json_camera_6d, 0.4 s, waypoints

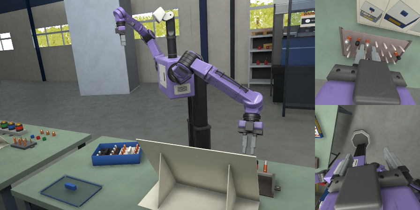R -251 -448 1785, 8 96 27, -21 -25 95, 94. L 375 190 1002, -16 97 -18, -88 -6 48, 20. Base. Camera 1478, -8 -96 -27
{"right": {"position": [-0.251, -0.448, 1.785], "rotation": [-0.975, 0.136, -0.176, -0.205, -0.251, 0.946], "gripper": 0.094}, "left": {"position": [0.375, 0.190, 1.002], "rotation": [-0.451, -0.235, -0.861, -0.878, -0.058, 0.475], "gripper": 0.020}, "base": [0.000, 0.000, 0.000]}

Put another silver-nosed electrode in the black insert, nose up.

{"right": {"position": [-0.251, -0.448, 1.785], "rotation": [-0.975, 0.136, -0.176, -0.205, -0.251, 0.946], "gripper": 0.094}, "left": {"position": [0.369, 0.228, 0.995], "rotation": [-0.451, -0.235, -0.861, -0.878, -0.057, 0.476], "gripper": 0.020}, "base": [0.000, 0.000, 0.000]}
